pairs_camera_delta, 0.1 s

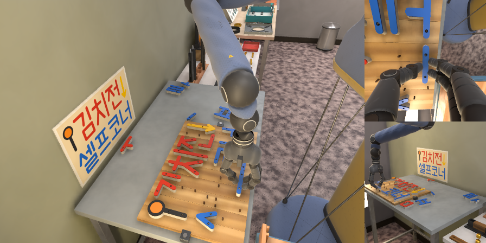R 195 198 808, 11 79 61, 93 13 -33, 9, tips 0 -16 176, 15 15 178, -15 16 178. Base. Camera 724, -5 -78 -62

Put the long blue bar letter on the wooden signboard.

position x=+0 y=+3 z=+2 rotation rx=+0.0 ry=-0.1 rz=+0.0 grip=-9 thumb thumb_x=+0 thumb_y=+12 thumb_z=-5 index index_x=+0 index_y=-11 index_z=-4 middle middle_x=+0 middle_y=-10 middle_z=-4 | base forward=+0 left=+0 turn_left=+0.0
